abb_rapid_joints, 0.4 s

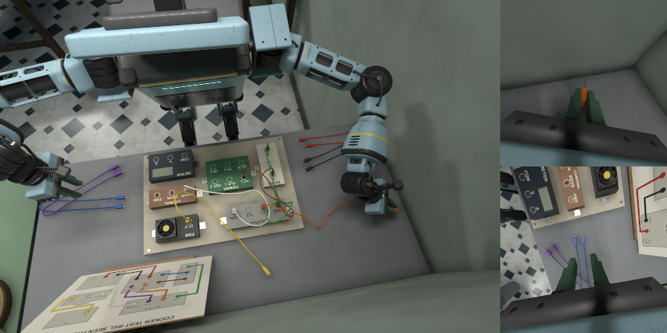R joints 137 78 -92 119 -71 96 -47, 400 -358 224, 0 18 -98, 100 0 0, 25. L joints 101 66 -91 91 29 -82 -77, 567 593 62, 33 73 -60, 90 -42 -2, 11. Torso joints 394. Base. Camera 719 82 932, -40 7 -91, 16 99 0
T_ROB_R: MoveAbsJ [137.1,78.4,-92.2,119.0,-70.9,95.6,-47.1], vmax, fine, tool0;
T_ROB_R: g_MoveTo 25.4;
T_ROB_L: MoveAbsJ [101.1,66.1,-91.1,91.0,29.0,-81.6,-77.3], vmax, fine, tool0;
T_ROB_L: g_MoveTo 11.0;
Set_torso [393.6];
Set_base [0.0,0.0,0.0];

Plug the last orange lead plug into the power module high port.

T_ROB_L: MoveAbsJ [105.6,66.9,-87.3,103.7,40.9,-93.2,-87.5], vmax, fine, tool0;
T_ROB_L: g_MoveTo 0.0;
Set_base [0.1,-0.1,0.0];
